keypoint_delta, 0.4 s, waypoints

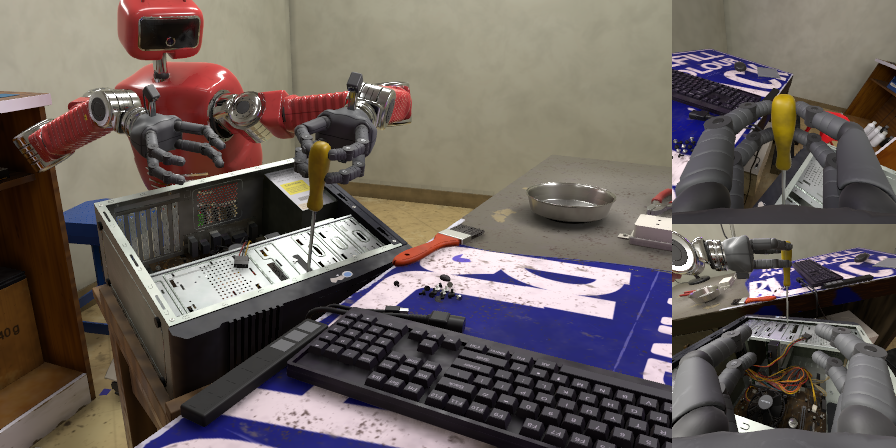R -240 237 1018, 76 31 -57, -63 13 -76, 70, tips 18 -43 146, 18 43 147, -18 43 147, -18 -43 147. L -26 198 826, -34 20 -92, -93 -18 31, 20, tips 18 17 145, 18 -18 145, -18 -16 146, -18 17 146. Camera 1104, -1 33 94, 100 2 0

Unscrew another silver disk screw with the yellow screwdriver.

R500500500503499503497501496t500499501i500500500m500500500r500500500 L478500504550514484524506501t500474487i501537479m501537478r501463479
